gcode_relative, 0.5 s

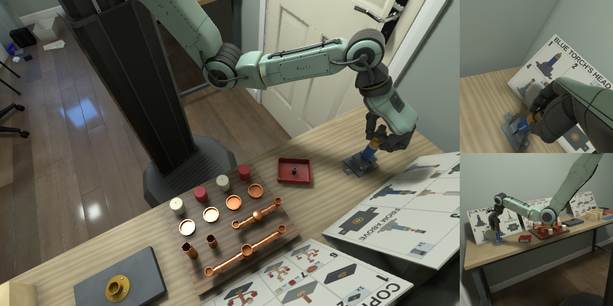R 698 288 131, -1 1 -100, 100 10 0, 18, tips 15 37 147, 30 72 149, 5 76 149, -13 49 72. Base. Camera 733 -257 689, -44 34 -83, 69 72 -6

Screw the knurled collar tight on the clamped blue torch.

G91 G1 X0.6 Y-0.8 Z-0.1 A0.0 B-0.3 C-21.4 S3.2
M100 (thumb) -0.3 -11.4 8.5
M100 (index) 1.4 5.6 2.9
M100 (middle) 0.5 6.6 3.9
M100 (ring) 0.0 1.4 -3.8
